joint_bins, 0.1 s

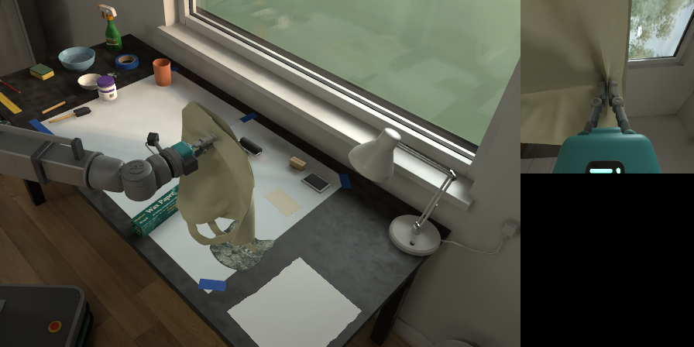R joints 15 102 84 92 -58 -1, 837 -36 520, 73 68 3, -2 -2 100, 2. Torso joints 764. Camera 921 -892 1196, 3 74 -67, 100 0 4

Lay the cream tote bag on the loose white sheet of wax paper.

134 132 132 128 122 128 0 128
